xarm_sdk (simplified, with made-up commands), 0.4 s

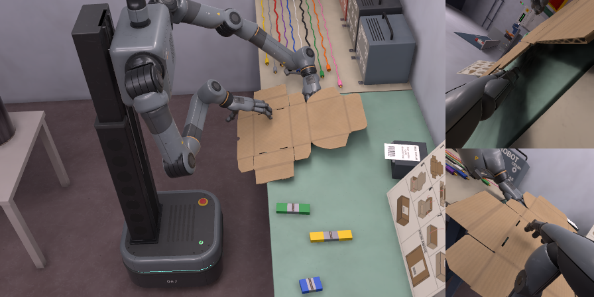R 389 57 824, 19 8 -98, 98 3 19, 96, tips 17 -37 106, 32 130 106, 6 131 107, -20 130 104. L 657 153 775, 26 -31 -91, 2 95 -32, 28, tips 59 -103 74, 33 -143 96, 6 -153 101, -22 -144 97. Base. Camera 404 -1509 2181, -6 72 -69, 100 1 -7
right.set_servo_cartesian([389.2, 57.3, 824.2, 169.1, -4.2, 92.3])
right.set_gripper_position(850)
right.move_thumb(17.1, -37.0, 106.2)
right.move_index(31.8, 129.9, 106.3)
right.move_middle(5.6, 131.3, 107.4)
right.move_ring(-20.5, 130.4, 103.7)
left.set_servo_cartesian([657.4, 153.3, 774.9, -160.7, 14.8, -176.1])
left.set_gripper_position(246)
left.move_thumb(58.6, -103.3, 73.6)
left.move_index(33.3, -142.6, 96.3)
left.move_middle(5.6, -152.6, 101.5)
left.move_ring(-21.9, -144.0, 97.0)
base.move(0.0, 0.0, 0.0)

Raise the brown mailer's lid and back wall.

right.set_servo_cartesian([389.2, 57.8, 790.5, 169.2, -4.3, 92.3])
right.move_thumb(16.7, -37.3, 106.3)
right.move_index(31.6, 130.1, 105.9)
right.move_middle(5.6, 131.5, 107.6)
right.move_ring(-20.7, 130.3, 103.7)
left.set_servo_cartesian([664.3, 148.1, 790.3, -157.9, 22.2, -177.5])
left.set_gripper_position(249)
left.move_thumb(58.7, -103.0, 73.6)
left.move_index(33.8, -142.7, 96.2)
left.move_middle(5.6, -152.4, 102.1)
left.move_ring(-21.6, -144.1, 96.9)
base.move(-0.1, 0.0, 0.0)
